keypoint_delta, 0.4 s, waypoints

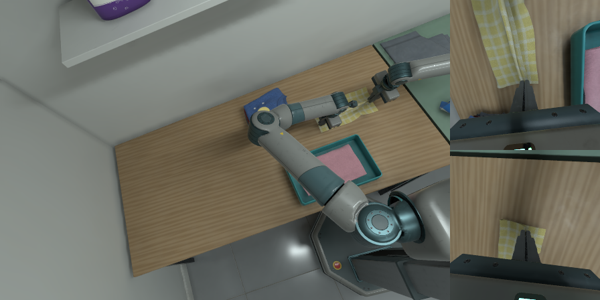R 486 1168 681, -5 98 19, 29 19 -94, 2. L 243 1167 579, -6 98 18, 29 19 -94, 2. Base. Camera 1207, -19 91 37, 98 20 0

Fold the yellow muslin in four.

R486448543507506480504501488 L484442552502501488504505480 B500500500
